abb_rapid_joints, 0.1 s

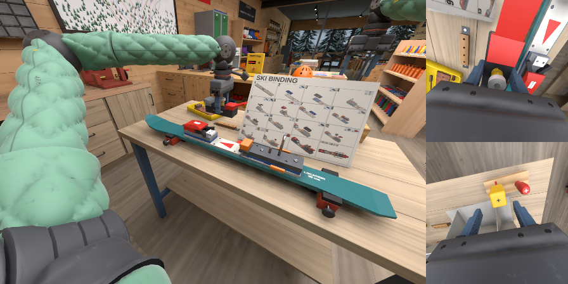R joints 120 13 -110 50 -60 100 31, 976 -88 1138, 0 0 -100, 5 -100 0, 68. L joints -41 121 56 116 114 -89 -40, 652 337 1006, 1 0 -100, -100 -1 -1, 52. Torso joints 444. Base. Camera 137 52 1222, 70 45 -55, 54 -84 0
T_ROB_R: MoveAbsJ [120.1,13.5,-109.9,49.6,-60.3,99.6,30.5], vmax, fine, tool0;
T_ROB_R: g_MoveTo 67.9;
T_ROB_L: MoveAbsJ [-41.0,121.1,56.4,115.6,114.2,-88.9,-40.4], vmax, fine, tool0;
T_ROB_L: g_MoveTo 51.7;
Set_torso [443.7];
Set_base [0.0,0.0,0.0];

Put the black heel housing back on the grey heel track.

T_ROB_R: MoveAbsJ [120.1,13.5,-109.9,49.6,-60.3,99.5,30.6], vmax, fine, tool0;
T_ROB_L: MoveAbsJ [-39.6,124.5,58.3,117.6,117.9,-88.4,-35.7], vmax, fine, tool0;
T_ROB_L: g_MoveTo 41.8;
